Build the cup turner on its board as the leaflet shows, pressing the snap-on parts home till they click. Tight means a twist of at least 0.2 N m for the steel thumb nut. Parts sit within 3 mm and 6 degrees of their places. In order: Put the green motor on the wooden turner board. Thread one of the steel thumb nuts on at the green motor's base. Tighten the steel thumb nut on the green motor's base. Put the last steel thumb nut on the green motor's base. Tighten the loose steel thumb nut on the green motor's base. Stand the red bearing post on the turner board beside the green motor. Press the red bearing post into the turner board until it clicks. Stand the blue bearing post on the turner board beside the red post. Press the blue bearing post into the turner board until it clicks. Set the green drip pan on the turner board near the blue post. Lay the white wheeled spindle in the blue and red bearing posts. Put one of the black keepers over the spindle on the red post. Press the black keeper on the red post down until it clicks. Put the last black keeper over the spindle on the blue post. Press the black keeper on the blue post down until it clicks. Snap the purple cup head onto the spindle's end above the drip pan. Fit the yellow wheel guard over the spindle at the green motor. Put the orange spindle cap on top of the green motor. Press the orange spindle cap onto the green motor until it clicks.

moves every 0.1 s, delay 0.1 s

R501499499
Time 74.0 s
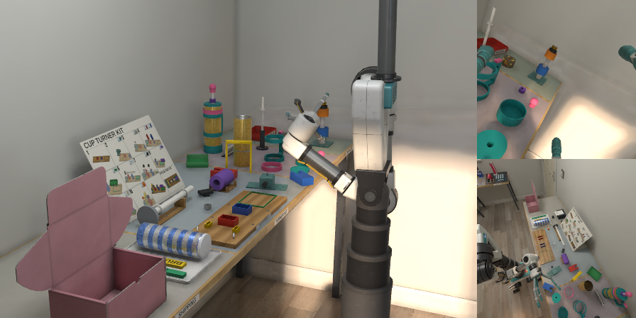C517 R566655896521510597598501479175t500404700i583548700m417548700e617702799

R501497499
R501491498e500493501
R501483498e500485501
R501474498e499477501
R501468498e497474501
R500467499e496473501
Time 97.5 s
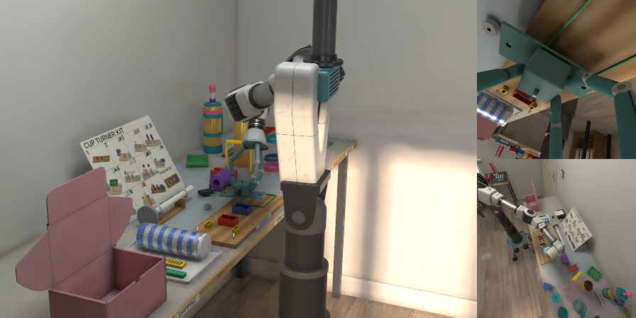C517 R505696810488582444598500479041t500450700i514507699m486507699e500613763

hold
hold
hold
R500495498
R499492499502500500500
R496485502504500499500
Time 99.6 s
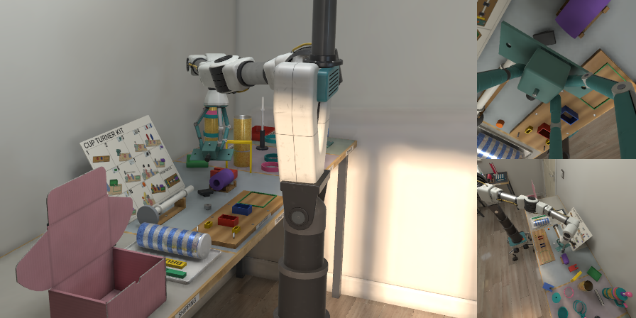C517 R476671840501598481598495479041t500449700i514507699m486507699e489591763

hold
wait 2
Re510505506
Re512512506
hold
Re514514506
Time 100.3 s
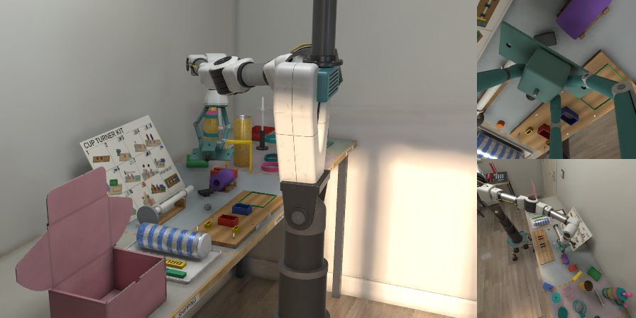C517 R476670840500598482598496479041t500449700i514507699m486507699e489593762

Re515514507
Re516516507
Re517515507
Re518513508
Re519512508
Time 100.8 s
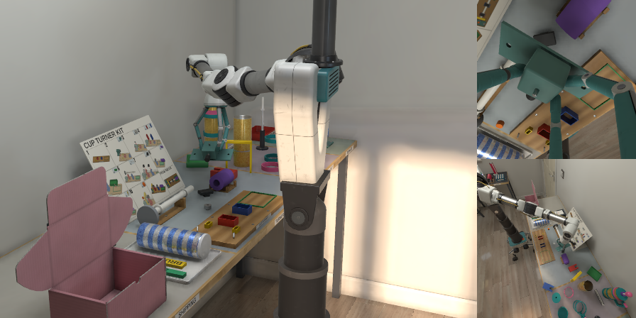C517 R476671840501598482598495479041t500449700i514507699m486507699e492601762

Re520511509
R501497497e521511509
Re522510510
Re523508510
Re525507511
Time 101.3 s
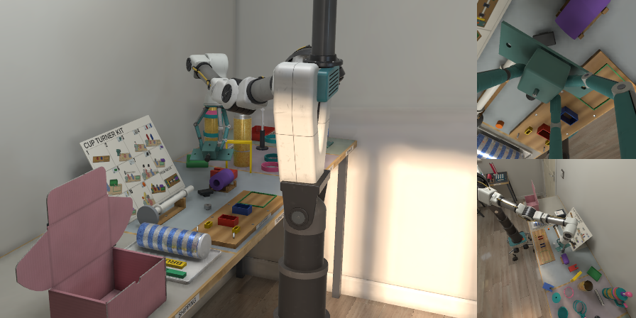C517 R476671840501598482598495479041t500449700i514507699m486507699e499608764

Re526505512
Re525502512
hold
hold
hold
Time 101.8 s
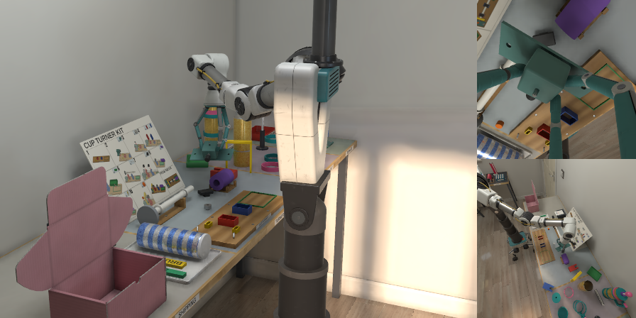C517 R476671840501598482598495479041t500449700i514507699m486507699e508613767

hold
hold
hold
Re508495506
Re516495509
Re522495511
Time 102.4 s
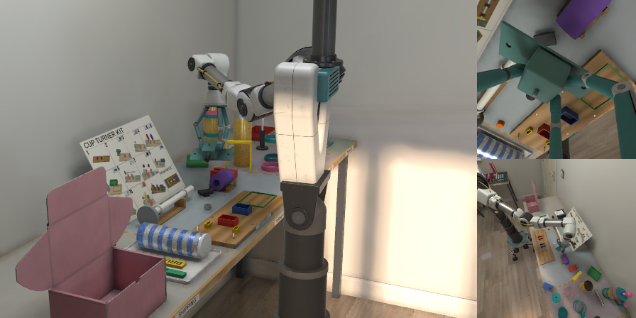C517 R476670840500598482598496479041t500449700i514507699m486507699e509613767

Re523493512
Re523491512
Re523489513
Re522487513
Re521485513
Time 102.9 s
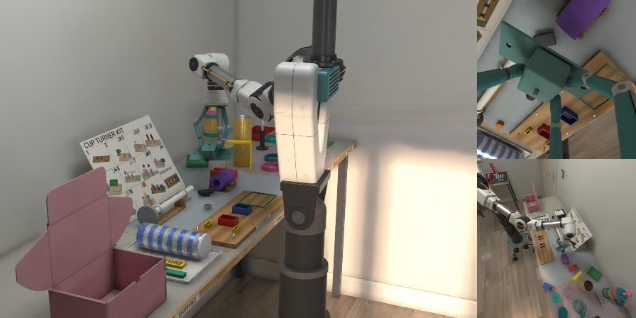C517 R476670840501598482598495479041t500449700i514507699m486507699e519613771

Re520483512
Re518481512
Re517480511
Re514479511
Re512478510
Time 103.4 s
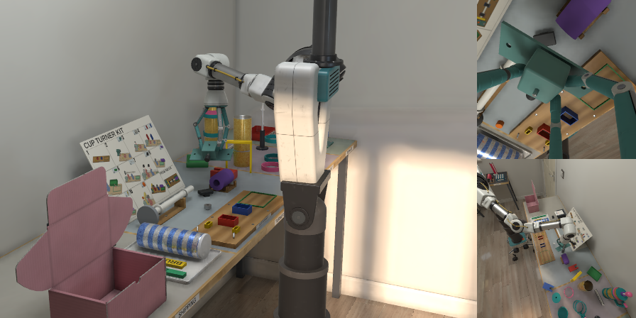C517 R476671840501598482598495479041t500449700i514507699m486507699e529608776

Re509477509
Re507477508
Re505478507
R501497497e502479506
Re500480505
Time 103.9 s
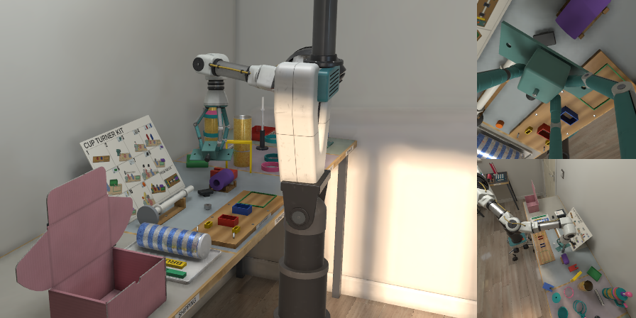C517 R476671840501598482598495479041t500449700i514507699m486507699e535599780

Re498480504
Re497482503
Re495482503
Re495483502
Re493484502
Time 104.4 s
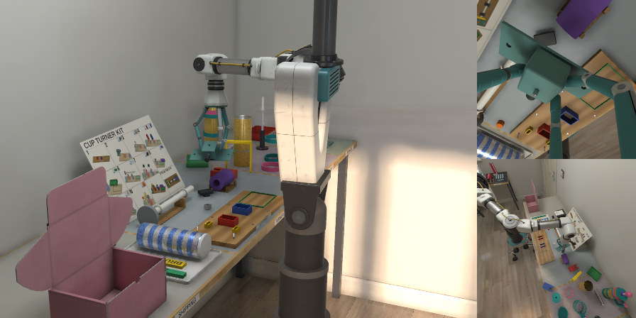C517 R476671840501598482598495479041t500449700i514507699m486507699e537591782

R502494496501498501500
R502491494502494501500
R501487486503487501500
R499483477505479502500
R499482466507471502500
